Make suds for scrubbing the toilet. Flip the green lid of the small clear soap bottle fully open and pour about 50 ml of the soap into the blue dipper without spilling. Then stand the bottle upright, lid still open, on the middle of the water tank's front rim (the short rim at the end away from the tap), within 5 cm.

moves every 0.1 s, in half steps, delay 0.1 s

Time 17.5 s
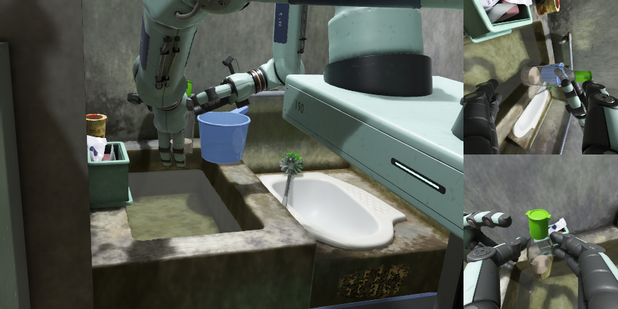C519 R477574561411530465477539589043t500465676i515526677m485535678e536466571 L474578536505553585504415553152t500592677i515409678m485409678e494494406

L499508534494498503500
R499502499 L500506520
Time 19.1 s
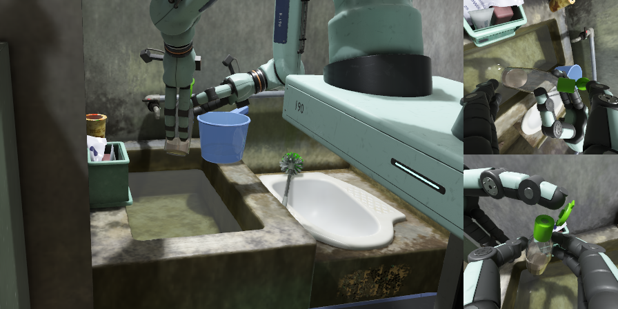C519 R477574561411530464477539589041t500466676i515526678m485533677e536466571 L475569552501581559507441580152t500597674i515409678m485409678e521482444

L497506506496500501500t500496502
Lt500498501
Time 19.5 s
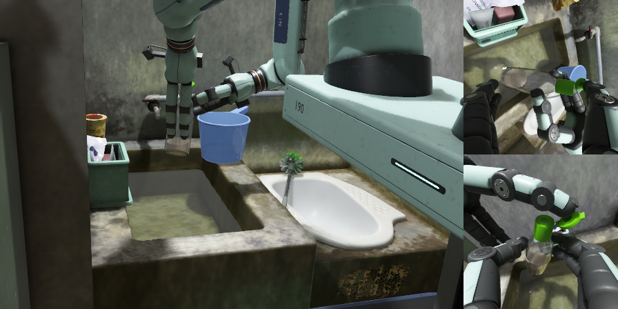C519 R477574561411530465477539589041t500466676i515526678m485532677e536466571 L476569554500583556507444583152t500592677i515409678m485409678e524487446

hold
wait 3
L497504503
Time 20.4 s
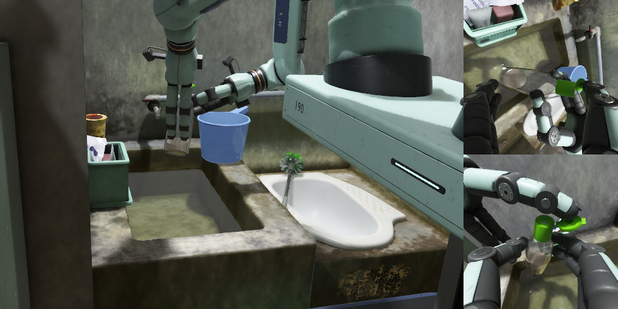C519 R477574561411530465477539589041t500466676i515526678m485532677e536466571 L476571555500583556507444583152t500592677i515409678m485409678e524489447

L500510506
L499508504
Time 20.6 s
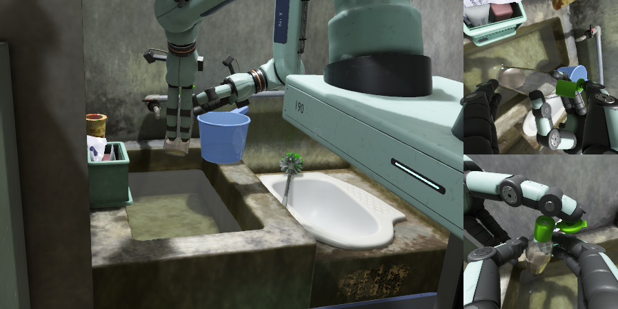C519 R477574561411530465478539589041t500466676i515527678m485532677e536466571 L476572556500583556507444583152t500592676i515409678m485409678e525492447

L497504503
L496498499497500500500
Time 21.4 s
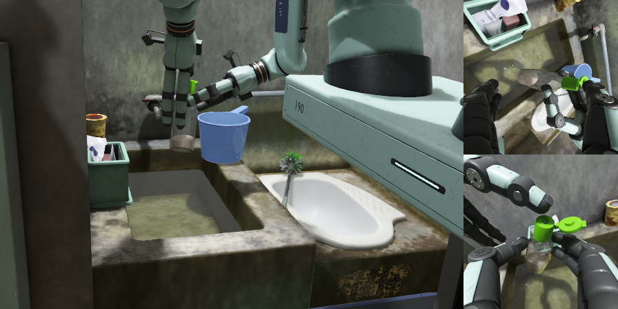C519 R479572568413541471486535593041t500466676i515526678m485532677e535460568 L474562549499588547512454588152t500592677i515409678m485409678e526486448

R515488547515512475500 L500476448
R515490544513512476500i500482494m500489497 L504486449494502500500
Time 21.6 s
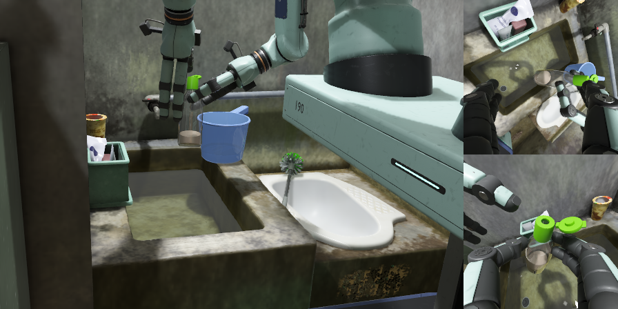C519 R482571573417551478494531595041t500466676i515526678m485532677e533452564 L474558544499590543514458590152t500592677i515409678m485409678e526477446

R516490546513512476500 L505488448
R517488550516514471500 L507486435494500500500
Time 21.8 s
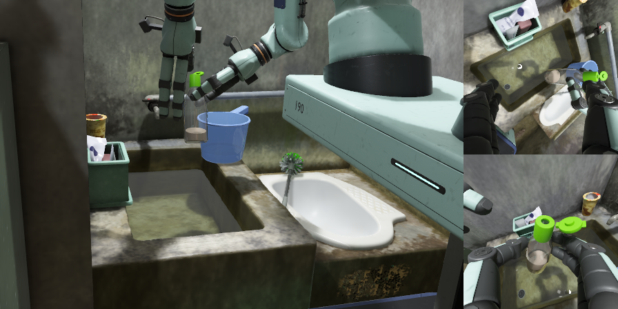C519 R483570578421559484501527596041t500466676i515526678m485532677e531447561 L475557538499591542514459590152t500592677i515409678m485409678e526468444

R522488557519516465500 L509482420494500500500
R524486563522520459500 L510480410493500498500
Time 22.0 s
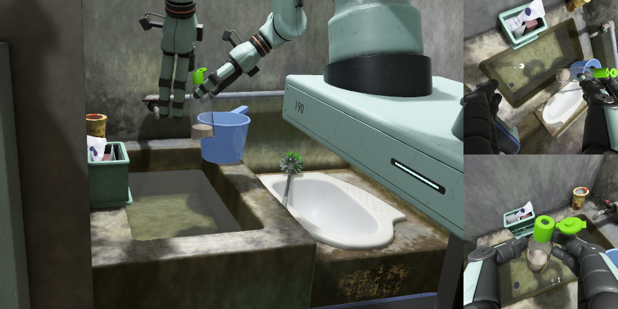C519 R486569584427568492508520598041t500466676i515526678m485532677e529441558 L476555531499591540514460591152t500592677i515409678m485409678e526459440

R526490567524522455500 L510478401493500498500
R526494564526524452500 L512478397493502498500
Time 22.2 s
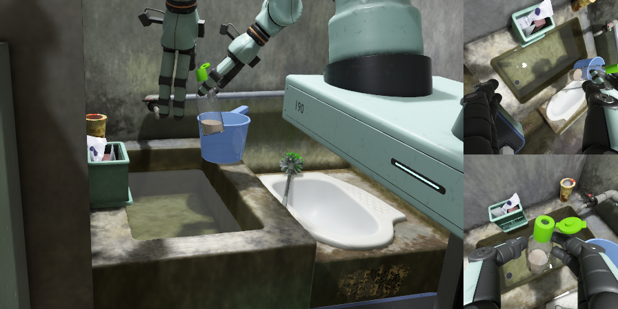C519 R489567591438578503518511598041t500466676i515526678m485532677e527435552 L477552521499592539514462591152t500592677i515409678m485409678e526450435

R526498561526524452500 L512478394493502498500
R526502556525522454500 L513480398493500498500
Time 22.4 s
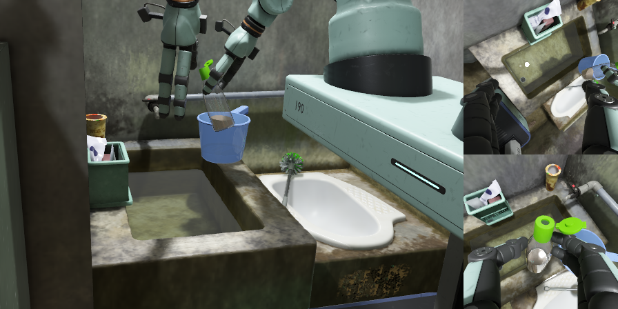C519 R492567598452587515527498596041t500466676i515526678m485532677e523430547 L478550510499593537515463592152t500592677i515409678m485409678e526441429

R524506551526522455500 L512480403492500500500
R520510544525522457500 L509480408493500498500
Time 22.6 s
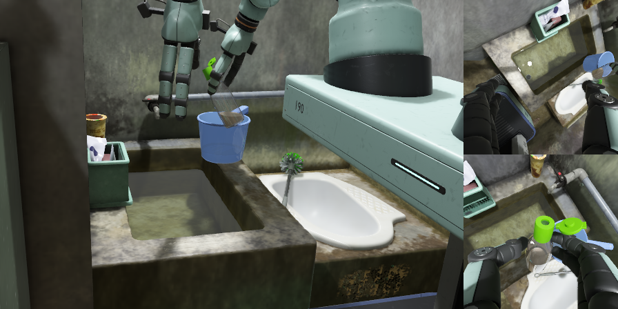C519 R496567605468591526533485593041t500466676i515526678m485532677e520427543 L480547499499594535514465593152t500592677i515409678m485409678e527433422

R516512531521518464500 L507484421493500498500
R514512526518514469500e444518479 L506488434493500498500
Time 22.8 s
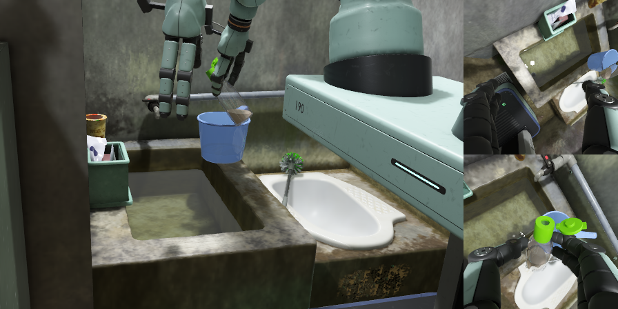C519 R499568609484592535537472589041t500466676i515526678m485532677e516427541 L481545489499594534514467593152t500592677i515409678m485409678e528427416

R514512523516512471500e434524478 L505490442
R514516526518516466500e427536479 L506488431494500497500
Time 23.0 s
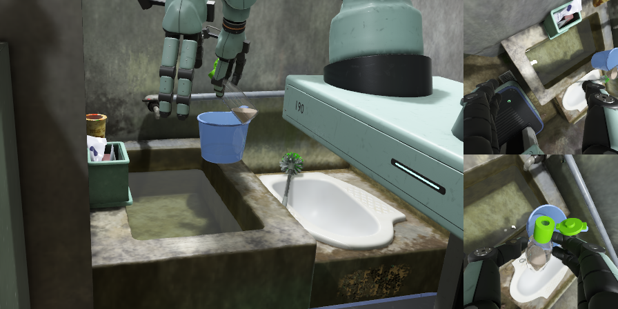C519 R501569612495591541538464585041t500466676i515526678m485532677e510429539 L482543483499595532514469594152t500592677i515409678m485409678e530423412

R516524531523520458500e421554484 L507482412493502498500
R521530533526522452500e415576487 L509480411493502498500
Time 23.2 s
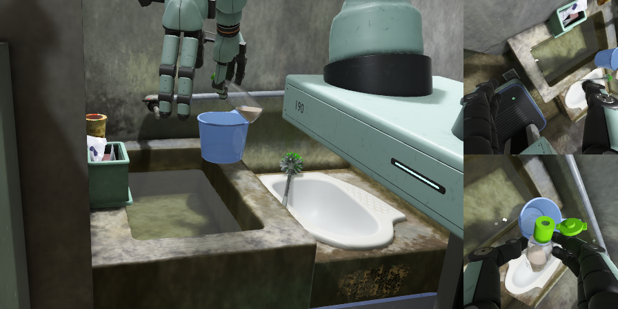C519 R503571615509588547538454580041t500466676i515526678m485532677e502433537 L483541475499595530514470594152t500592677i515409678m485409678e530420408

R521534530528522451500e414594488 L507486424
R519538523526522452500 L505490442496500499500
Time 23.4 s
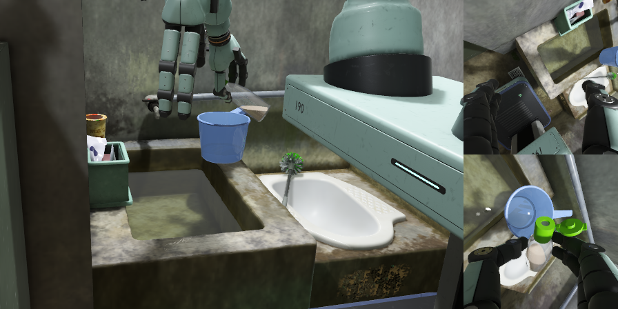C519 R506573618528580553535440572041t500466676i515526678m485532677e494440535 L484539465499596529515472595152t500592677i515409678m485409678e532416402

R519542517525522454500 L504492455
R520544515525520457500 L502494468496500499500
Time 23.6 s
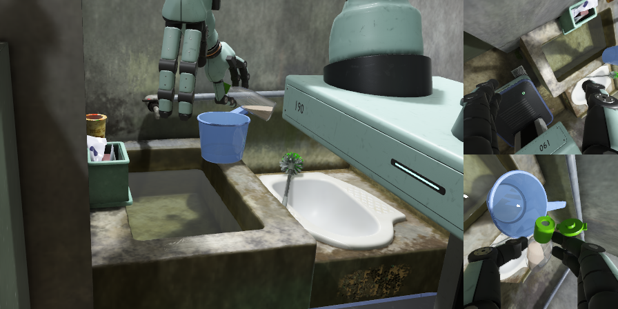C519 R509577621545569557530429563041t500466676i515526678m485532677e485451534 L484538459499596528515473595152t500592677i515409678m485409678e533414398

R517542512521516461500 L500500483
R513536507516514468500
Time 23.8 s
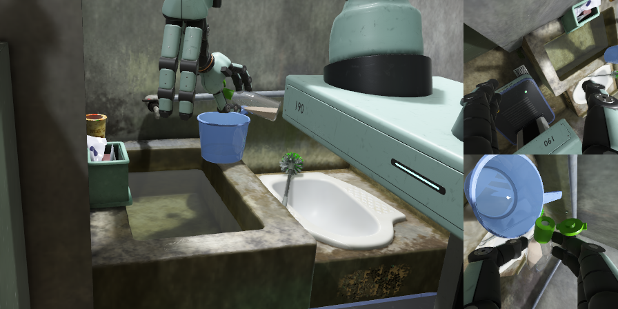C519 R512580622558557558523420555041t500466676i515526678m485532677e478464534 L485537456500596527515474595152t500592677i515409678m485409678e534412396

R510526504512510478500
R506516503507504487500e497536506
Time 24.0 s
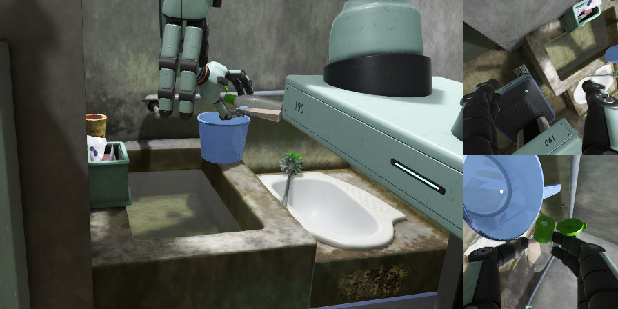C519 R513583623567547558517415550041t500466676i515526678m485532677e475476534 L485537456500596526515474595152t500592677i515409678m485409678e534412396

R501508501504502493500e505510509
R500504500e506498506
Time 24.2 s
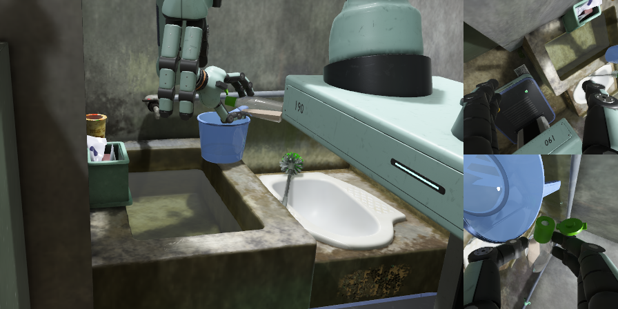C519 R514584623569544558515413548041t500466676i515526678m485532677e474481534 L485537456500596526514474595152t500592677i515409678m485409678e534412396

Re501496501
hold
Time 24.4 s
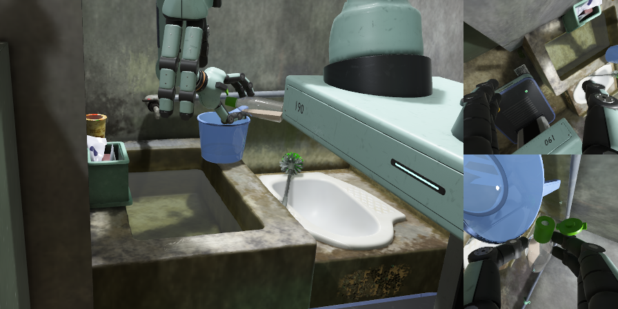C519 R514585623569543558514413547041t500466676i515526678m485532677e474482535 L485537456500597526514474595152t500592677i515409678m485409678e535412396

hold
R497502500497500497500
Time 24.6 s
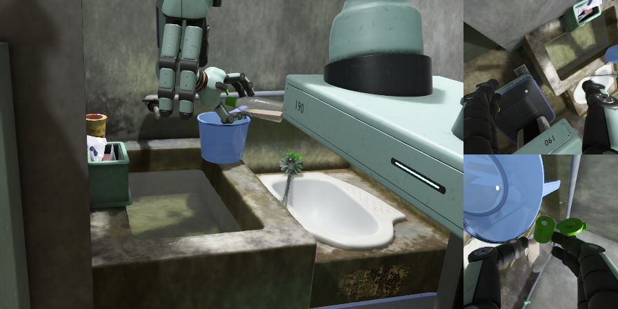C519 R514584623569543558514413547041t500466676i515526678m485532677e474482534 L485537456500597526514474595152t500592677i515409678m485409678e534412396

R497502500497500494500
R496502501497500489500
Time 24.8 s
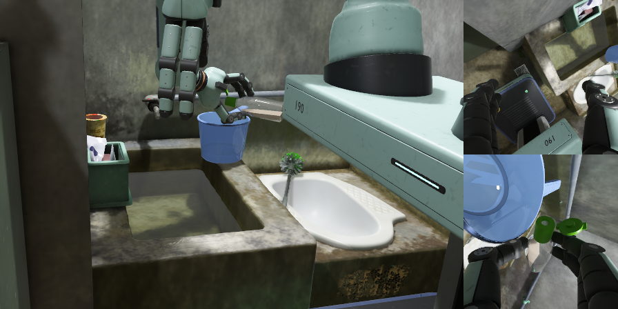C519 R514584623570543557513413548041t500466676i515526678m485532677e474482535 L485537456500597526514474595152t500592677i515409678m485409678e534412396

R497502500495502483500
R496500501495502480500
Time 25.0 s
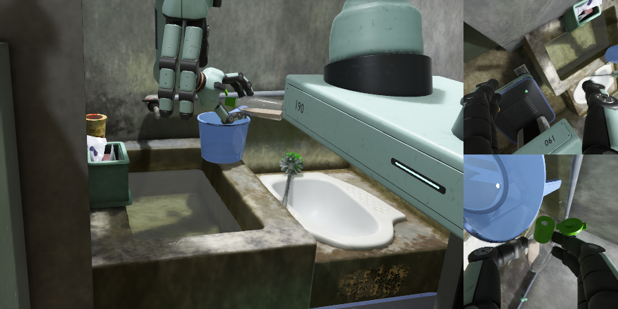C519 R514584623572540557509413549041t500466676i515526678m485532677e474483535 L485537456500596526514474595152t500592677i515409678m485409678e534412396

R496500501495502480500t500520494i500483495m500487497
R496500501493502479500
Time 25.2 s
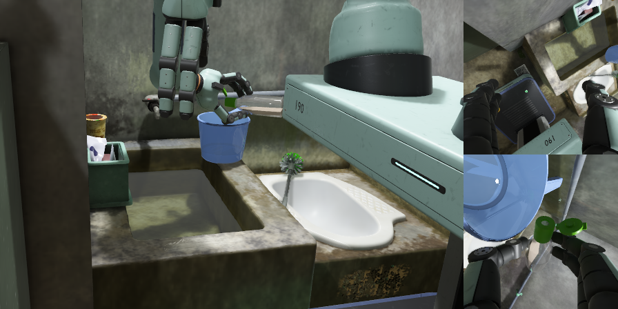C519 R514584623575536556504414551041t500466676i515526678m485532677e474486535 L485537456500596526514474595152t500592677i515409678m485409678e534412396

R496498501495502477500
R496498501495500477500
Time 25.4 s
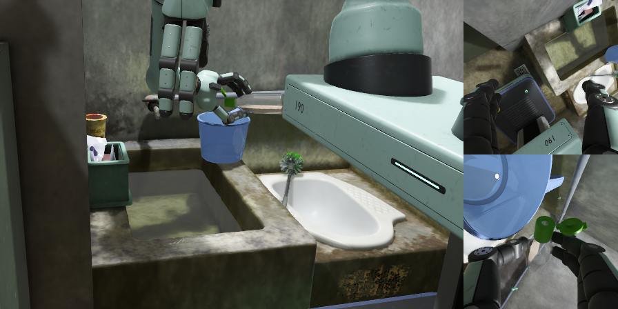C519 R513583623578532554497415553041t500466676i515526678m485532677e475490536 L485537456500596526514474595152t500592677i515409678m485409678e534412396

R494496500495500480500
R497496500495500480500
